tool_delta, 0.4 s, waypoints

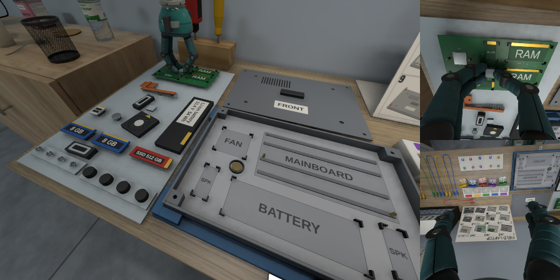R 468 -249 49, 0 100 0, -93 0 37, 126, tips 0 -75 146, 12 74 147, -12 74 147. L -88 212 481, 0 100 0, 93 -1 -37, 10, tips 0 14 145, 12 -13 146, -12 -13 146. Base. Head 22 49. Camera 236, 0 75 66, 100 0 0

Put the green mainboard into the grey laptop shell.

R500500500500500500500 L473542462501500500490t500486494i500510496m500510496 B500500500
